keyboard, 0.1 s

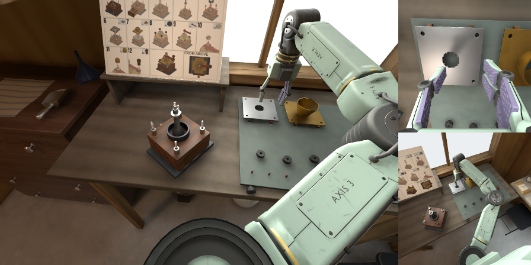R 272 403 532, 0 100 -1, 99 0 -11, 63. Base. Camera 485, 0 75 67, 100 0 0

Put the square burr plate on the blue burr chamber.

> d3 f9 w1 e1
